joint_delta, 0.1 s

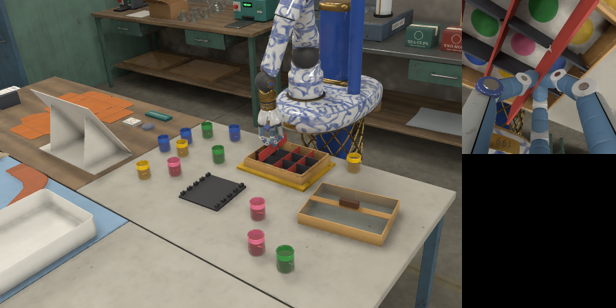R joints -35 28 -28 136 31 27 66, 348 49 84, -8 0 -100, 5 -100 -1, 0, tips 0 -8 146, 5 4 145, -5 4 145. Torso joints 578. Base. Camera 1557 1038 887, -62 -62 -47, -68 73 -8

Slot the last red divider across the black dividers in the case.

R534508541521542440459533t500526482i471482473m530481472 B500500500
